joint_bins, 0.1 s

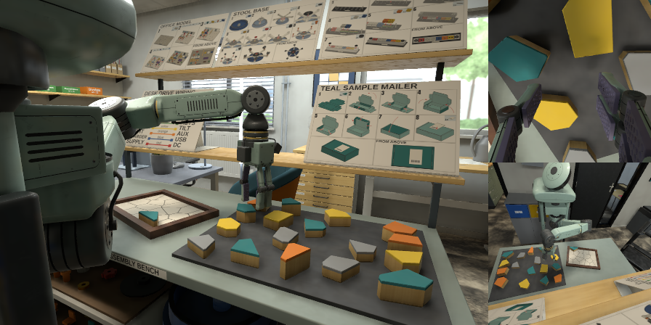R joints -47 112 74 111 63 96 -46, 631 -105 93, -1 0 -100, -40 -92 0, 60. Torso joints 582. Base. Camera 11 -396 310, 87 45 -18, 46 -89 1

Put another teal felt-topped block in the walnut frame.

144 128 134 116 130 129 98 127 128 128 128 128
